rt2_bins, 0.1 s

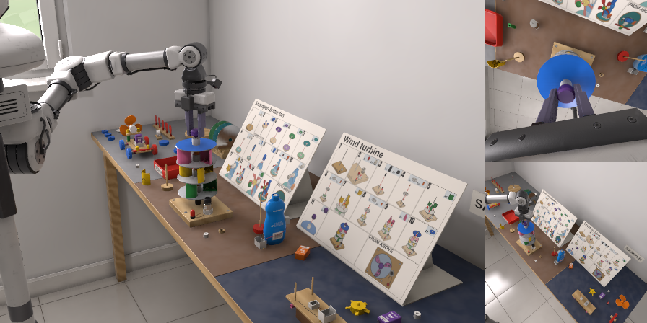R 716 -110 251, 0 1 -100, 16 -99 -1, 29. Base. Camera -276 -1149 698, 71 61 -35, 65 -76 0

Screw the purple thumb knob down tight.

0 128 128 128 128 128 83 201 128 128 128
